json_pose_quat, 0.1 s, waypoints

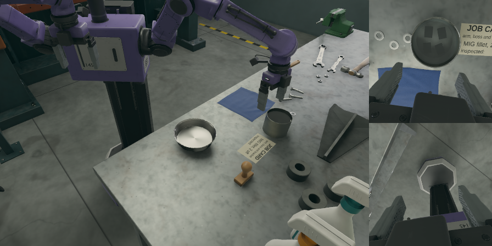R 358 30 260, 0 0 -100, 0 -100 0, 94. L 319 673 105, 5 4 -100, 64 -77 0, 94. Camera 1023 405 618, -74 -5 -67, -6 100 -1
{"right": {"position": [0.358, 0.030, 0.260], "rotation": [0.000, -1.000, 0.001, 0.000], "gripper": 0.094}, "left": {"position": [0.319, 0.673, 0.105], "rotation": [0.012, -0.940, -0.339, -0.033], "gripper": 0.094}}

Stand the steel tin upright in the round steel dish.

{"right": {"position": [0.357, 0.030, 0.261]}, "left": {"rotation": [0.010, -0.941, -0.337, -0.031]}}
